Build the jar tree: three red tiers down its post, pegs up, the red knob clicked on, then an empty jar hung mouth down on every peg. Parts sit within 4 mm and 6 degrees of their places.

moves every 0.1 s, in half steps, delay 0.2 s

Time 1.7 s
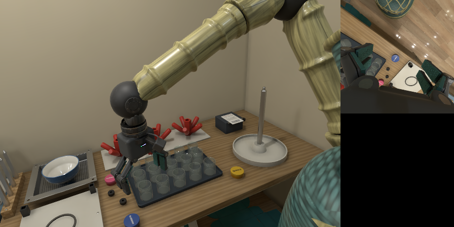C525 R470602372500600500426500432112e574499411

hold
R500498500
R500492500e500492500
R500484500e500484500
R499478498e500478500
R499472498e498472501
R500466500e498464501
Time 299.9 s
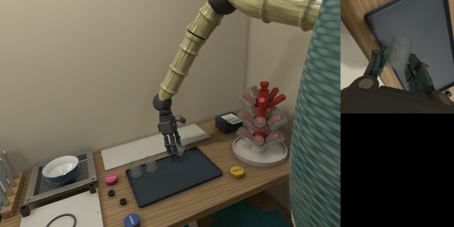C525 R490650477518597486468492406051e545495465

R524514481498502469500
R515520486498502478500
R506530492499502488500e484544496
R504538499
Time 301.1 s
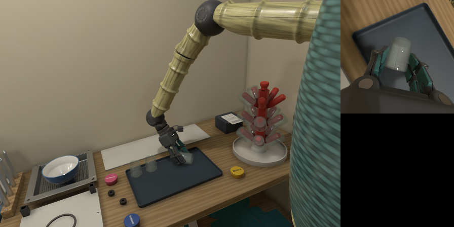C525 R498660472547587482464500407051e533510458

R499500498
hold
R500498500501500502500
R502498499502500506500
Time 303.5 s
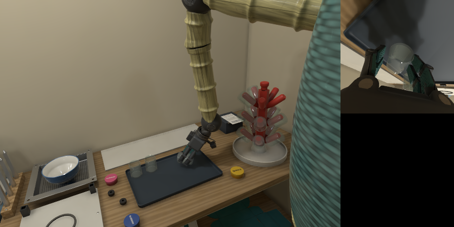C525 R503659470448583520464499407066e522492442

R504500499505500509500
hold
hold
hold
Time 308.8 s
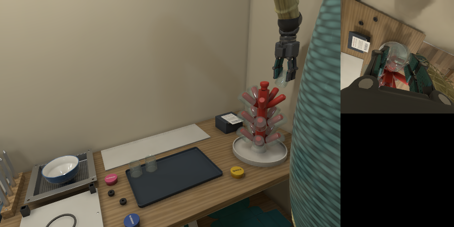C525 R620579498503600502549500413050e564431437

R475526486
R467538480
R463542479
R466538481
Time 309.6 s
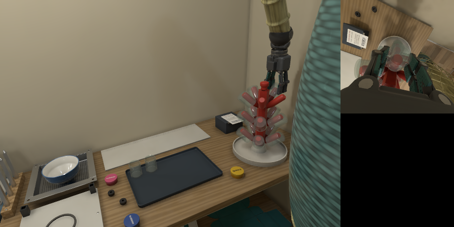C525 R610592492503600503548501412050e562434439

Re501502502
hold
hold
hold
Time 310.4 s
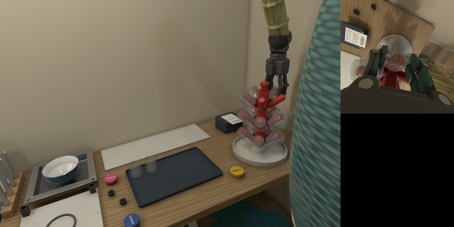C525 R609594492503600503548501412063e563435441

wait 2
R505486503
R510470506
R517444510500502500500e492480471
R522422513e491472461
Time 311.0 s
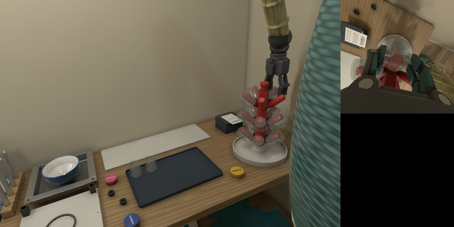C525 R609593492503600503548501412062e563435440

R511414509498506507500
R489418505493510512500
R454430498492512515500
R423446490490514517500
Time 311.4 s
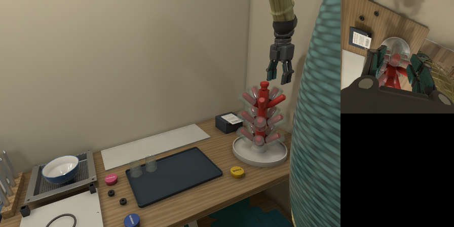C525 R613578494501600502546502411062e562429432

R401466482491514519500e484484457
R394484478493514519500e485486463
R394498478493514519500e483492469
R392506478493512519500e487494475
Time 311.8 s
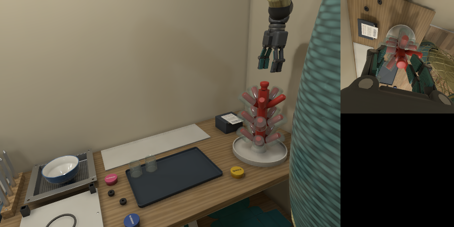C525 R598566492488599496536501407062e557425422

R392512476495512518500e488496480
R394518476497512518500e489498484
R393524474497512518500e491502490
R395528475497512518500e493504496
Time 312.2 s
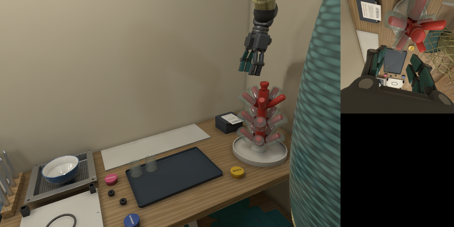C525 R578566488477597494528501404062e553424415

R398530477497512518500
R398534477497510518500
R397536475497510519500
R400538476499512519500
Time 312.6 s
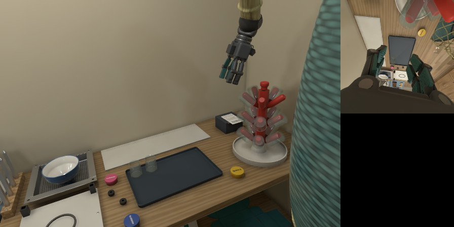C525 R552572482463593494518501402062e550425413

R402542477499512519500
R402544477499510519500
R404548477499510519500
R404550477499512519500
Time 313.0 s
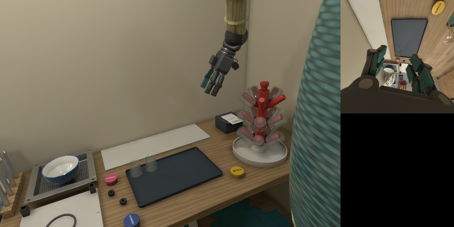C525 R530580477451587496510501400062e547428416

R406552476500512521500
R409552478502510520500
R411556477502510520500
R411560477502512520500e446568515
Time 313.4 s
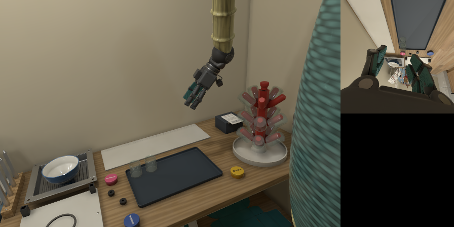C525 R509591472439579500501501400062e542436422

R411562479502512522500e449574518
R413564477502510522500e475572544
R419568479503510524500e476580548
R424570482503510524500
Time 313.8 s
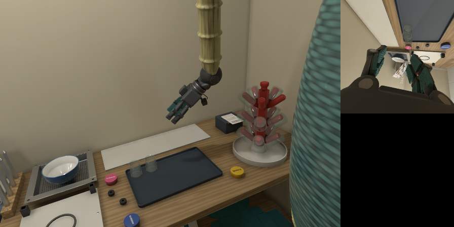C525 R489603468428569506493501400062e532450425

R424576482503510526500
R426576481504512528500
R439580484504512528500
R456576490504510528500
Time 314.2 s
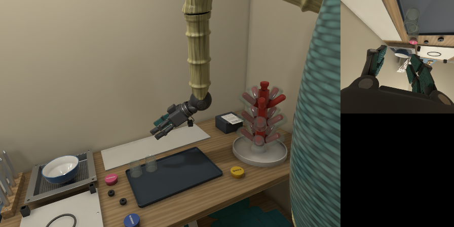C525 R472618464417555512486501401062e525469433

R475558492504506522500
R491534496502504516500
R497516497
R499506498501502502500
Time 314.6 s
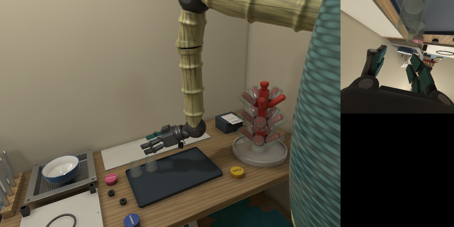C525 R461634462409538519480500402062e519492439

hold
R499500498
R499502498
R501512498
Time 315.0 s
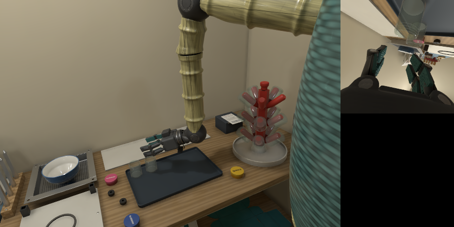C525 R461636461408534520478500402062e519496440

R504526499
R502548499
R500566500
R500566500
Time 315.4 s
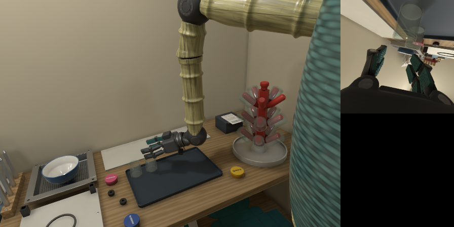C525 R461640461408534520478500402062e518499441

R501554498
R501536498
R502520499
R500508500
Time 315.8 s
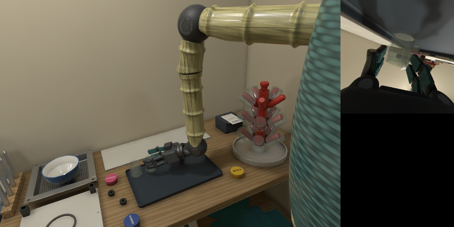C525 R461653461408534520478500402062e518512442

hold
hold
hold
R500500500500500500479
hold
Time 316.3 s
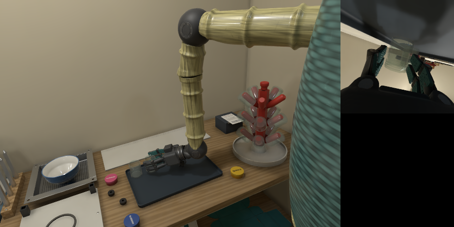C525 R461655461408534520478500402062e518515443

hold
hold
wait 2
R500486500
R502472499e495470491
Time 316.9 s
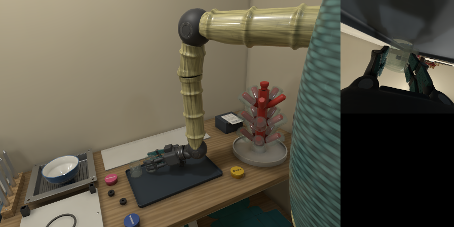C525 R461655461408534520478500402051e518515443

R502462499498500494500
R503460497498502486500
R512474499495504474500e503426487
R522490498493506467500e521432509
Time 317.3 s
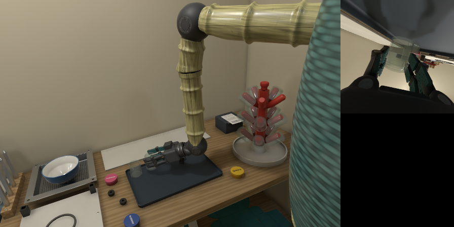C525 R462650461409536520478500402051e517509441

R531498498492506465500e517434501
R535498499490506463500e503438482
R537500498490508463500e496444472
R536502496489508461500e496448472
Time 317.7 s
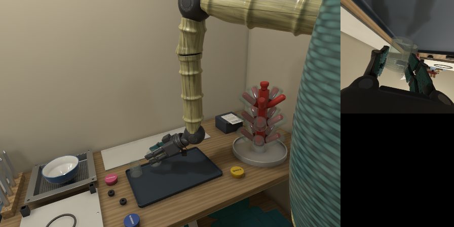C525 R466647461420556522474501403051e519494440

R539502498489506461500e500454477
R542502501490506463500e504460484
R542504501490506463500
R542504501488506464500
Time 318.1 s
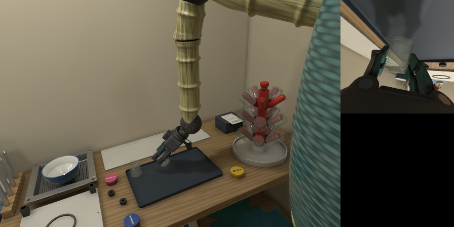C525 R474647460440577520469501405051e519483435

R540504501486506464500
R540506501485506463500
R540504503485506463500
R538504504486506464500
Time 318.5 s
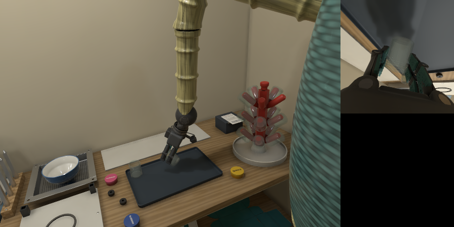C525 R484648460464592515465501406051e522477436

R537504504486506464500
R537506504486504464500
R533508505484504465500
R531510506484504465500
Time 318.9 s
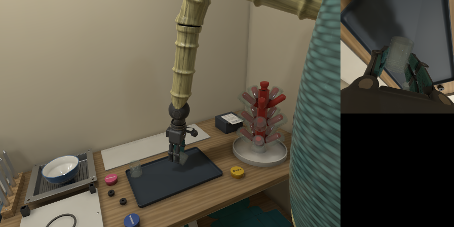C525 R493649461491599506462502408051e528476442

R526512503485502467500
R520512505485502469500
R513516503487502475500
R506522500491500482500
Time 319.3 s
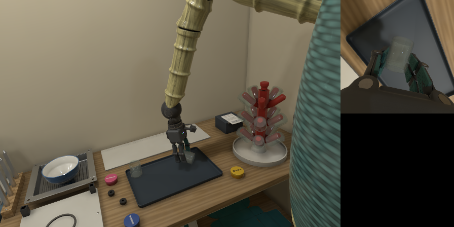C525 R500651462517598494460501408051e531482449

R504532499495500489500
R502536499
R500530500
R499518498
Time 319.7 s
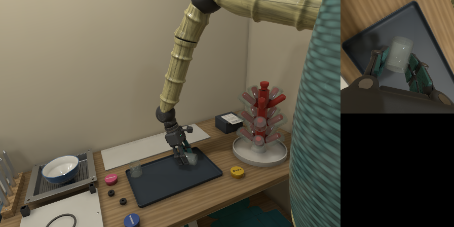C525 R502656463532594486459500409051e530492451

hold
hold
hold
R500502500500500500515
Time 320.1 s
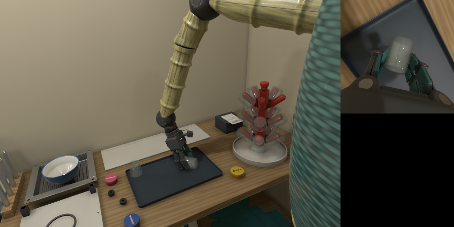C525 R502661463532594486459500409051e528496451

hold
hold
hold
R500498500501500504500
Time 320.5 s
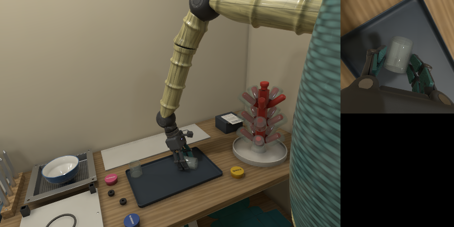C525 R502661463532594486459500409066e528497451

R502496499502500508500
R504496499506500513500
R505496496510500520500
R509496493512500528500
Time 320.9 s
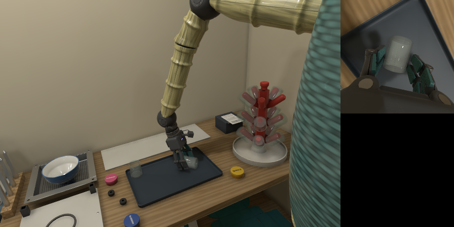C525 R502661463530595487459500409066e529495452

R511496495515500531500
R511496495515500533500
R509496495515500533500
R509498495515500531500
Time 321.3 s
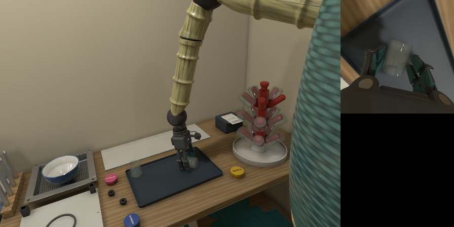C525 R504660462510599496459500409066e530488450

R509498495515500533500
R509498495514500534500
R511498495514500534500
R511498495515500531500e473518476
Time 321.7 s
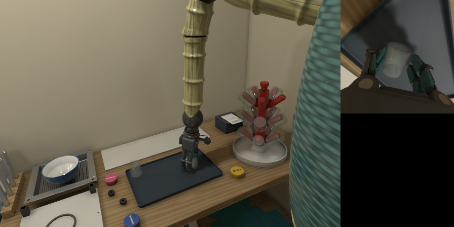C525 R505660461485599507459500409066e527484445

R509498495514500529500e476524482
R505498496511500524500
R506500498509500516500
R504500499505500509500
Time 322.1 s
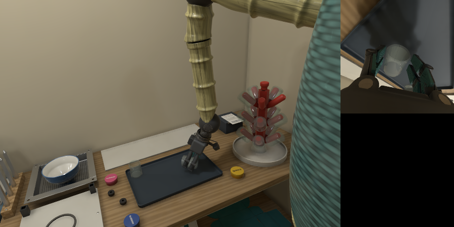C525 R508659460462591517459500409066e523487441

hold
R500500500501500502500
R500500500500500500475
R500500500
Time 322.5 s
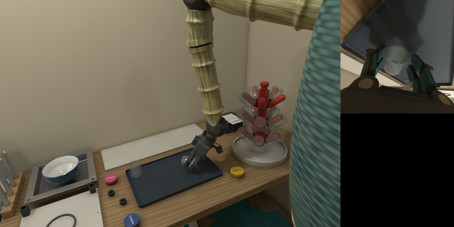C525 R509659459455587520459500409066e522489442

hold
hold
hold
hold
